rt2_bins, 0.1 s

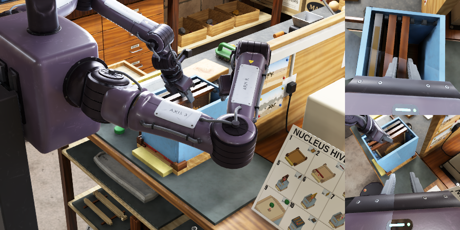R 531 -188 370, 32 56 -76, 87 -50 0, 35. L 603 74 221, 52 1 -85, 2 -100 0, 24. Base. Camera -483 -1093 1148, 56 64 -53, 76 -65 2

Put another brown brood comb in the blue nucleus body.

0 128 128 128 128 128 128 174 128 128 128 128 128 128 178 128 128 128
